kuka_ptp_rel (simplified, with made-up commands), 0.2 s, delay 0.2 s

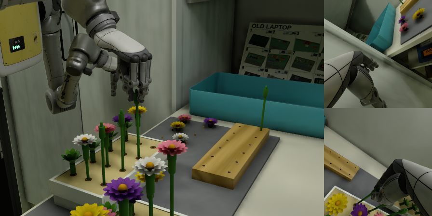R joints 70 78 -57 122 -122 88 -98, 563 -292 221, 5 -3 -100, 93 -37 6, 0, tips 16 38 135, 17 62 136, 7 47 72, -11 44 64. L joints -1 7 -45 139 -51 -110 26, 396 207 71, 11 37 -92, -95 -24 -21, 104, tips 9 10 133, 25 -112 135, 6 -113 135, -11 -113 131. Torso joints 715. Base. Camera 769 -1013 459, -19 92 -34, 98 20 -1

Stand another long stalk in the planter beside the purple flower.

R: PTP_REL {A1 -0.09, A2 -0.15, A3 -0.08, A4 0.12, A5 -0.20, A6 0.06, A7 0.22}
R: GRIP(0.0)
